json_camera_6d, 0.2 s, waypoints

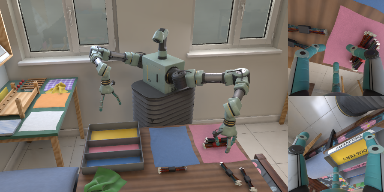R -244 52 1644, 2 88 47, 57 38 -73, 142, tips 0 -82 147, 71 41 147, -71 41 147. L 450 277 1350, 2 88 47, -82 -26 51, 63, tips 0 39 147, 34 -20 147, -34 -19 147. Base. Camera 973, -2 -88 -47
{"right": {"position": [-0.244, 0.052, 1.644], "rotation": [0.824, -0.278, 0.493, 0.566, 0.378, -0.733], "gripper": 0.142, "thumb": [0.000, -0.082, 0.147], "index": [0.071, 0.041, 0.147], "middle": [-0.071, 0.041, 0.147]}, "left": {"position": [0.450, 0.277, 1.350], "rotation": [-0.573, 0.394, -0.719, -0.820, -0.257, 0.512], "gripper": 0.063, "thumb": [0.000, 0.039, 0.147], "index": [0.034, -0.020, 0.147], "middle": [-0.034, -0.019, 0.147]}, "base": [0.000, 0.000, 0.000]}

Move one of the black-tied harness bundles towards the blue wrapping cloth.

{"right": {"position": [-0.244, 0.052, 1.644], "rotation": [0.824, -0.278, 0.493, 0.566, 0.377, -0.733], "gripper": 0.142, "thumb": [0.000, -0.082, 0.147], "index": [0.071, 0.041, 0.147], "middle": [-0.071, 0.041, 0.147]}, "left": {"position": [0.450, 0.292, 1.325], "rotation": [-0.382, 0.441, -0.812, -0.924, -0.167, 0.344], "gripper": 0.063, "thumb": [0.000, 0.039, 0.147], "index": [0.034, -0.020, 0.146], "middle": [-0.034, -0.020, 0.146]}, "base": [0.000, 0.000, 0.000]}
